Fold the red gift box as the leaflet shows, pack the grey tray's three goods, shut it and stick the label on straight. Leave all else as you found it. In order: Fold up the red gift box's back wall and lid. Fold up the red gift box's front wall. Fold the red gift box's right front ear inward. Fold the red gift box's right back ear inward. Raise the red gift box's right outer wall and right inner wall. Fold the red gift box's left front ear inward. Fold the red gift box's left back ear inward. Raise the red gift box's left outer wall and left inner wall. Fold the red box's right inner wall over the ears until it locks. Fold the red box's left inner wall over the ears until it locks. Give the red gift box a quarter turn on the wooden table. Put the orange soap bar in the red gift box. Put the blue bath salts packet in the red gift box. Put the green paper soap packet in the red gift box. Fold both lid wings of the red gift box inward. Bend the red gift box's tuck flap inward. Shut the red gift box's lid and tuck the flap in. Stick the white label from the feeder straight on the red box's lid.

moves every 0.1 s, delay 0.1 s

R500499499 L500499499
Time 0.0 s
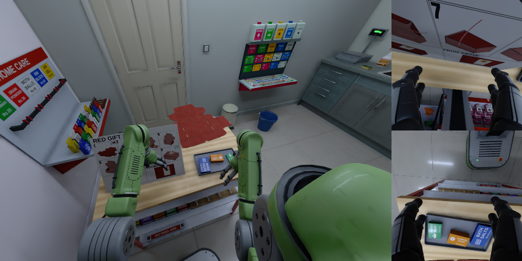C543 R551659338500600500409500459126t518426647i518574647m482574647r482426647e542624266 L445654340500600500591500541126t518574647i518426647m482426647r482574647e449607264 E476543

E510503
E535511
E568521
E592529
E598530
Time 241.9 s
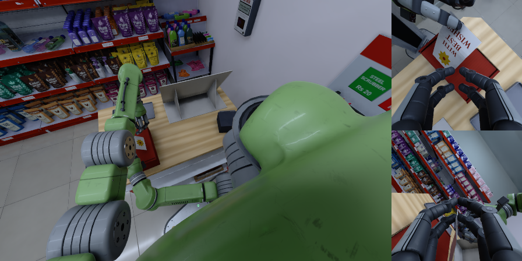C558 R419634315439484577551417523000t518496646i518509646m482507647r482494647e533636273 L430640341487593465406500535007t519511647i518489647m482488646r482512646e447581286 E459557

hold
hold
hold
Rt500503499
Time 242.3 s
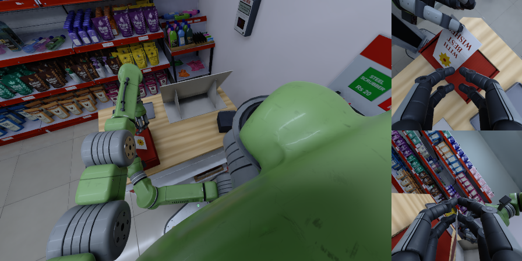C558 R419634315438484577551417523000t518496646i518509646m482507647r482494647e534636273 L430640341487593465406500535007t519511647i518489647m482488646r482512646e447581286 E459557

R500500499 L501499499
L500499499
R500500499
hold
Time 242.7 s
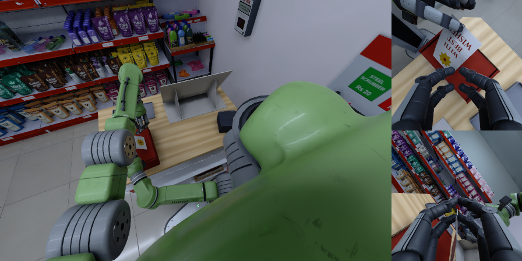C558 R419634316438484577551417523000t518496646i518509646m482507647r482494647e534636273 L430640341487593465406500535007t519511647i518489647m482488646r482512646e447581286 E459557

hold
R500512500498498501500e501508500 L506507489e500499500
R500524502495497503500e502507500 L512514479e506516481
R502526502494498508500e499508500 L516518473
R503520501494499512500 L514515476
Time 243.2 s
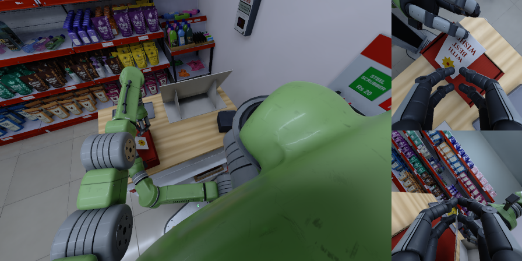C558 R419639316437486576552419527000t518496646i518509646m482507647r482494647e534638273 L432643338487593465406500535007t519511647i518489647m482488646r482512646e448583283 E459557

R503512499496500509500 L509510484
R501504499498500504500
hold
hold
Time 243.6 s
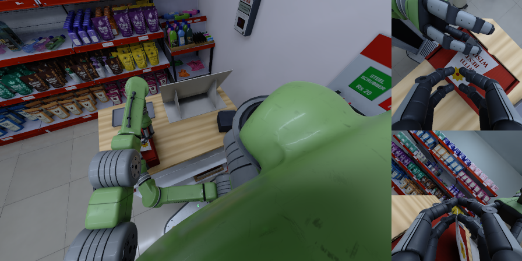C557 R420644317438483577561427532000t518496646i518509646m482507647r482494647e533639274 L436647332487593465406500535007t519511647i518489647m482488646r482512646e451588277 E459557

hold
hold
hold
hold
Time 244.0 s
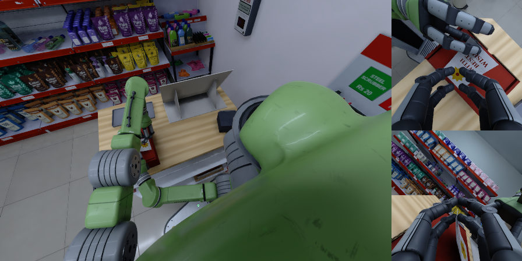C558 R420644317438483577561427533000t518496646i518509646m482507647r482494647e534639273 L436647332487593465406500535007t519511647i518489647m482488646r482512646e451588276 E459557

hold
R500499499
hold
hold
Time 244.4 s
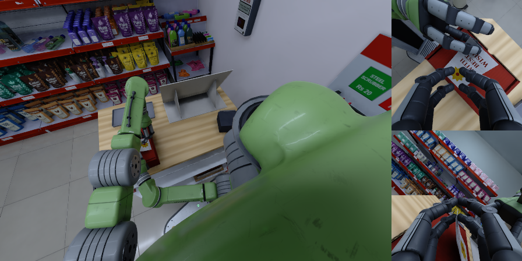C558 R420644317438483577561427532000t518496646i518509646m482507647r482494647e534639273 L436647332487593465406500535007t519511647i518489647m482488646r482512646e450588277 E459557

Rt500502499 L498508492
L495517486
L495521485
L496518490
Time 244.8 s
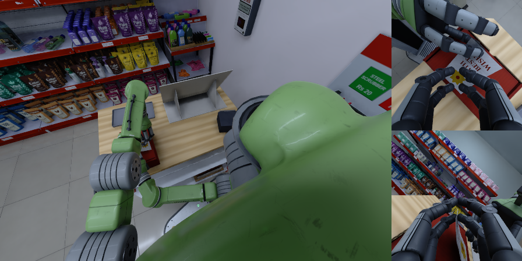C558 R420644317438483577561427533000t518496646i518509646m482507647r482494647e533639273 L435650329487593465406500535007t519511647i518489647m482488646r482512646e450591274 E459557

Rm500496498r500504498 L498515494
L499511497
L500508498
hold
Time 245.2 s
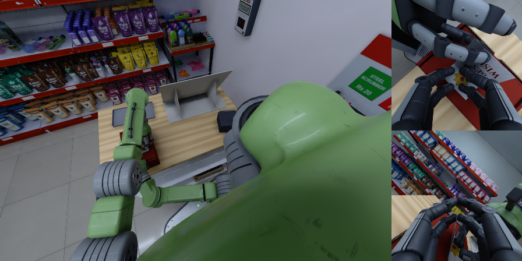C557 R420644317438483577560427532000t518496646i518509646m482507646r482494647e534639274 L434656327487593466406500535007t519511647i518489647m482488646r482511646e450597272 E459557

hold
Rm500496498 Lm500501501r500501501
Rt500498499i500501499m500500499r500501499
Rt500490500i500507500m500507500r500493500 Lm500501502r500501502
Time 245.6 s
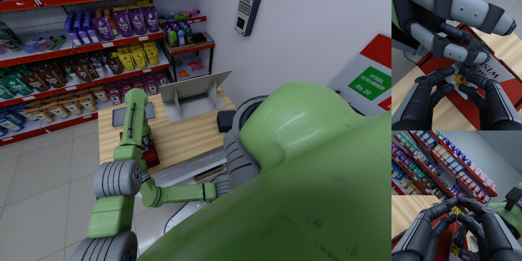C557 R419644317438483577561427532000t518496646i518509646m482507646r482494647e533639274 L433656328487593466406500535007t519511647i518489647m482488646r482511646e449597273 E459557

Rt500486500i500510501m500511500r500488500
Ri500509501m500511501r500489500 Lr500502502
Rm500506501r500491500
Ri500502500 Lm500501501
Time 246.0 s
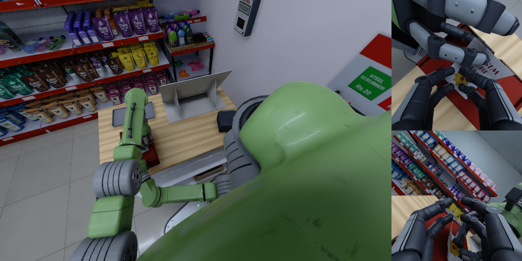C557 R419644317438483577561427532018t518483646i518517647m482516646r482484647e533639274 L433656328487593466406500535007t519511647i518489647m482488647r482511647e449597273 E459557

hold
Ri500499500r500500499
Rt500501501r500501500
Rr500502500 Lr500503501
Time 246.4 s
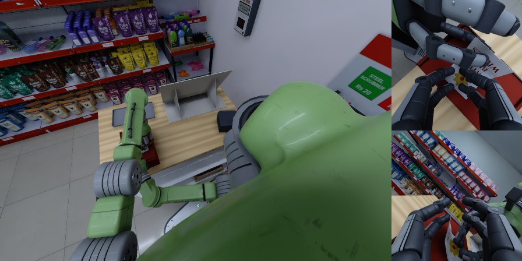C557 R419644317438483577561427532022t518481646i518519647m482518647r482479647e533639274 L433655328487593466406500535007t519511647i518489647m482488647r482511647e449597273 E459557

R496497498t500501500i500499500m500499500r500503500
R492495497r500503500
R490493496r500503500
R490493496
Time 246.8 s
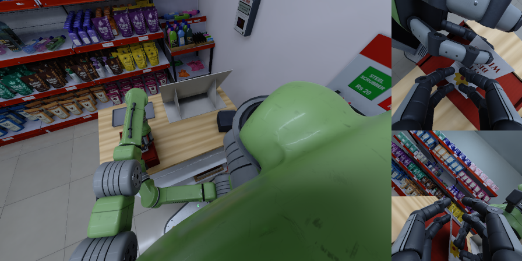C557 R418643317438483577561427532019t518482647i518518647m482517647r482481647e532639274 L433655328487593466407500535007t519511647i518489647m482488647r482511646e449597273 E459557

R490494496
R490494496
Lr500503502
hold
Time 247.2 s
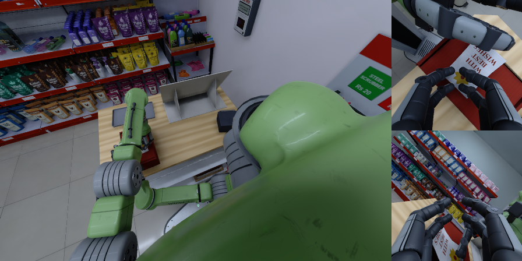C557 R414640315438483577561427532019t518482646i518517647m482517647r482483647e528639274 L433656328487593466407500536007t519511647i518489647m482489646r482511646e449597273 E459557

hold
R499500500 Lm500500501
R499500500 L500500500500500500500
Lr500504502
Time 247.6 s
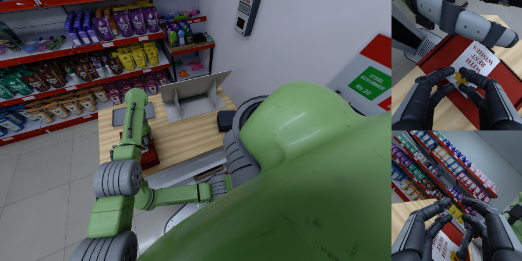C557 R414640315438483577561427532019t518482646i518517647m482517647r482483647e528639274 L433655328487593466407500536007t519511647i518489647m482489647r482511647e449597273 E459557

hold
Lr500503501
hold
L501499499500500500500
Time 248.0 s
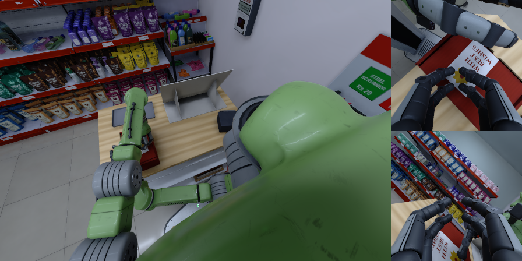C558 R414640314438483577560427532019t518482646i518517647m482517647r482483647e528639273 L434655328487593467407500536007t519511647i518489647m482489647r482512647e450597272 E459557

L500499499m500499500
Lm500499499r500502500
hold
Lr500501500
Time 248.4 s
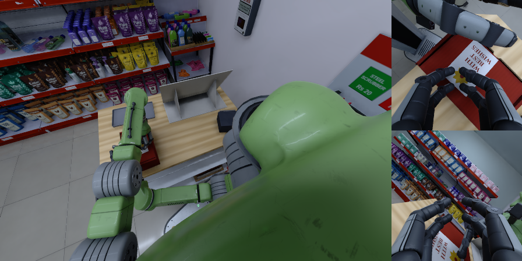C558 R414640314438483577561427532019t518482646i518517647m482517647r482483647e528639273 L434655328487593466407500536007t519511647i518489647m482488647r482513648e450596272 E459557

Lt500502500i500498500m500499500r500500499
R498501491501499498500 Lt500506500i500494500m500495500r500503499
R494502482502498495500 Lm500495500
R489504470504496492500 L501499497
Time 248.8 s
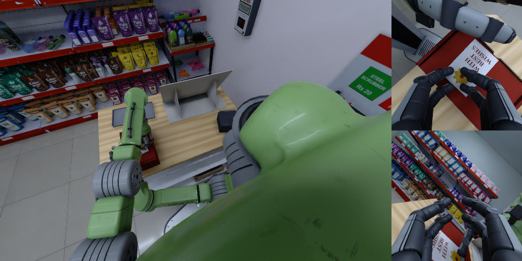C558 R413640312437484576559426532019t518482646i518517647m482517647r482483647e528639273 L434655328487593466407500536014t519515647i518486647m482486646r482515647e450596272 E459557

R486505462505494490500 L501498496499499500500
R486509459506494489500 L499494496501494500500
R486514461506494489500 L496489497505489500500
R487521464506495489500 L492490496509482501500
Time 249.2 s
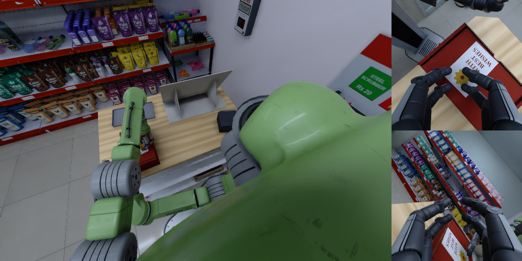C558 R408644297430488570545416530019t518482646i518517647m482517647r482483647e525639272 L433654327489594467405500531019t519517647i518483647m482483646r482517646e449595271 E459557

R488526467507495489500 L489493496512477501500
R490526473506496490500 L487496495513474500500
R493521480504497492500 L487496495513473500500
R497513488502498496500 L488496496513473500500
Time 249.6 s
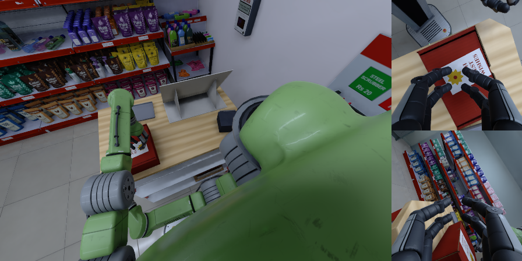C557 R403654285425492565531408525019t518482646i518517647m482517647r482483647e521639270 L429651326497598481400496497019t519517647i518483647m482483646r482517646e446596264 E459557

R499505495 L490496497513474500500
L489504495511478500500
L488513494509484499500
L490517495505491499500
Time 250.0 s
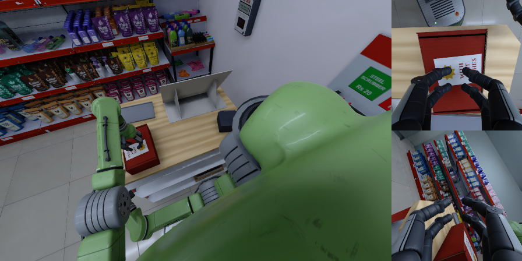C557 R402656283423493564529407524019t518482646i518517647m482517647r482483647e519639269 L424652325501600498407500463019t519517647i518483647m482483646r482517646e444601254 E459557

L495516498502497499500
Re500499500 L499515500501500499500e499512499
L501515499
L501510499
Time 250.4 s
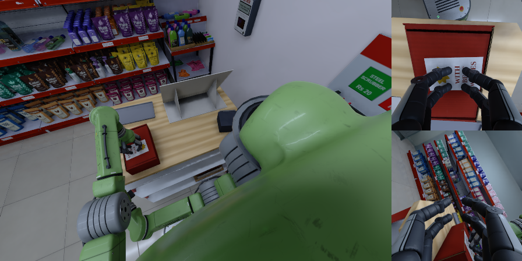C557 R402656283423493564528407524019t518482646i518517647m482517647r482483647e519639269 L422658325503600502409503459018t519517646i518483646m482483646r482517646e443606251 E459557

L502511499
hold
L501512498
R500500501 Li500498501m500499501
hold
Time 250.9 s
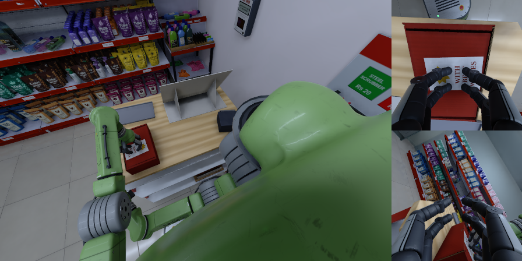C557 R402656283423493564529407524019t518482646i518517647m482517647r482483647e518639270 L422658326502600502409503459018t519517646i518483646m482483646r482517646e442607252 E459557

Lm500499501r500501501
L502512499499500499500i500498502
Lt499501501
hold
Lm500498501
Li500497502
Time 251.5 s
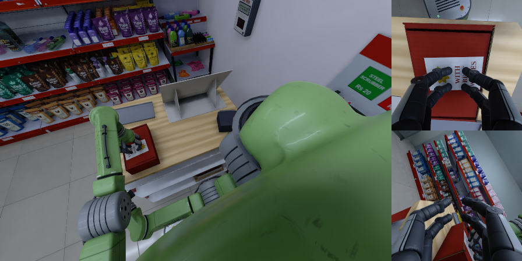C557 R402656283423493564529407524019t518482646i518517647m482517647r482483647e519639270 L422658326503600502409503458018t518517646i518484646m482483646r482517646e442607252 E459557

hold
R499501503 Lt500501501
R499501504 Lr500501501
Li500496502
Lm500497501
hold
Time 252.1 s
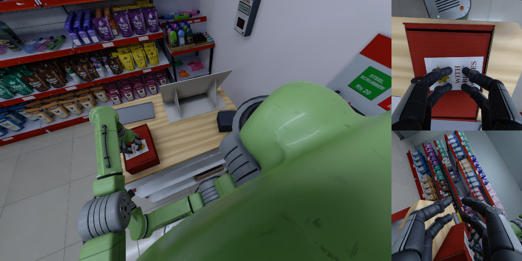C557 R402656284423493564529407524019t518482646i518517647m482517647r482483647e519639270 L422658326503600502409503458018t518517646i518484646m482483646r482517646e442607252 E459557

R500500500t500499500i500502500m500502500r500498500 Lt500503501i500494502m500495501r500503501
R498500485t500493500i500507500m500508500r500492500 L502507498t500510502i500487502m500488501r500510501
R497500468t500488500i500513500m500513500r500487500 L501501498499500501500t500518502i500479502m500481501r500518501
R497500470t500486500i500515500m500515500r500485500 L498491497t500524501i500473501m500476500r500524500
R499500485t500490500 L494479495499500502500t500520499i500475499m500479499
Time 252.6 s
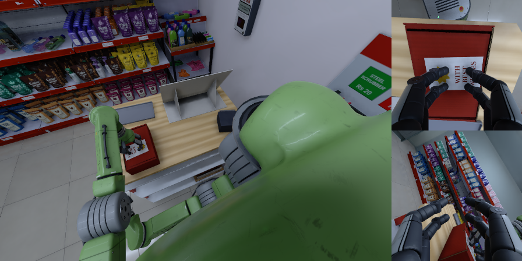C557 R401656275423493564529407524037t518473647i518526647m482526647r482474647e516639267 L422657325502600501409502458040t518529648i518473647m482472647r482528647e443606251 E459557

L482469491t500504498i500491498m500494499r500504499
Ri500502500 L471466485t500495499i500504499m500504500r500497500
L461466481t500493500i500509500m500507500r500495500
L455465479m500506500
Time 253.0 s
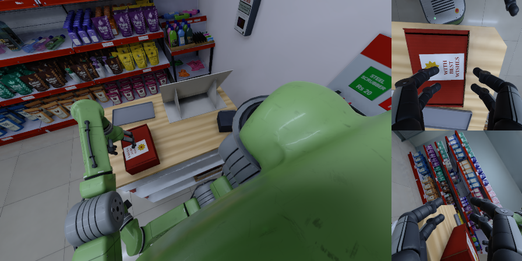C557 R401656273423493564529407524052t518466647i518534647m482534647r482466647e515639266 L413645320501600501409501458061t518537646i518460646m482462646r482537647e441601250 E459557

L459470481i500504500m500503500r500498500
L468477485
L482486491
hold
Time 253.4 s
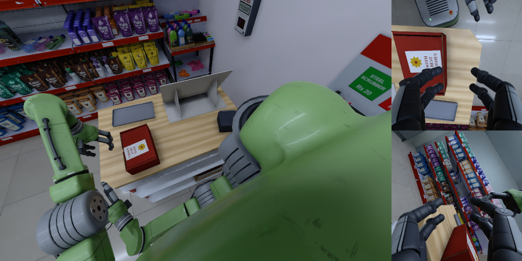C557 R401656274423493564528407524052t518466647i518534647m482534647r482466647e516639266 L397634313501600501409501458053t518534647i518465646m482466646r482534647e434594249 E459557

L501498499
hold
hold
hold
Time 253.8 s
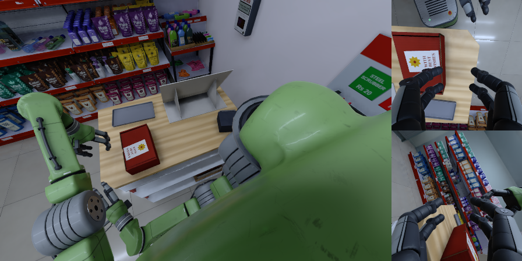C557 R401656274423493564528407524052t518466647i518534647m482534647r482466647e515639266 L396633313501600500409501458053t518534647i518465646m482466646r482534647e433592248 E459557

L501500500
R501499498
L502500500
hold
hold
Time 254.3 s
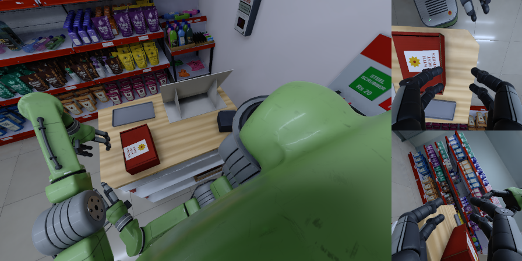C557 R401656273423493564528407524052t518466647i518534647m482534647r482466647e515639266 L397633313501600500409501458053t518534647i518465646m482466646r482534647e433592249 E459557

hold
hold
hold
hold
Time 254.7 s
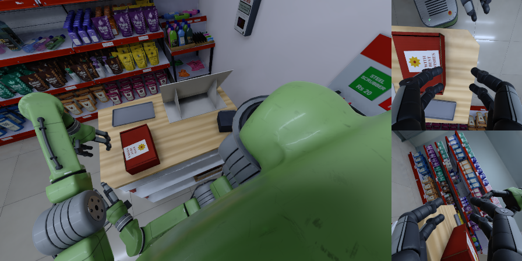C557 R401656273423493564528407524052t518466647i518534647m482534647r482466647e515639266 L397633313501600500409501458053t518534647i518465646m482466646r482534647e433593249 E459557

hold
hold
hold
hold
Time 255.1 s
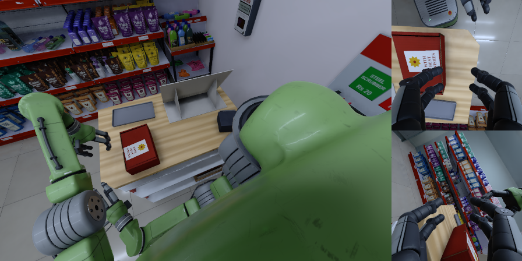C557 R401656273423493564528407524052t518466647i518534647m482534647r482466647e515639266 L397633313501600500409501458053t518534647i518465646m482466646r482534647e433593249 E459557

done
